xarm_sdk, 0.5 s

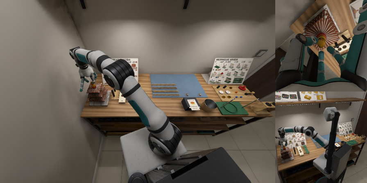R 669 342 1127, 5 6 -100, -33 -94 -8, 36, tips 0 -26 146, 113 -36 129, 15 21 147, -15 21 146, -111 -36 131. Base. Camera 14 163 1685, 58 -22 -78, -35 -94 0
arm.set_servo_cartesian([668.9, 341.6, 1126.7, -175.7, -1.4, -19.7])
arm.set_gripper_position(191)
arm.move_thumb(0.0, -25.6, 146.2)
arm.move_index(112.7, -36.5, 129.2)
arm.move_middle(15.5, 20.8, 146.7)
arm.move_ring(-14.8, 21.1, 146.5)
arm.move_little(-111.2, -36.1, 130.7)
base.move(0.0, 0.0, 0.0)

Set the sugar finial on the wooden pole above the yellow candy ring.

arm.set_servo_cartesian([635.5, 353.9, 1194.1, -175.7, -1.3, -19.7])
arm.move_thumb(0.0, -25.7, 146.2)
arm.move_index(113.1, -36.5, 128.9)
arm.move_middle(15.5, 21.0, 146.7)
arm.move_ring(-15.3, 20.4, 146.6)
arm.move_little(-113.3, -36.5, 128.6)
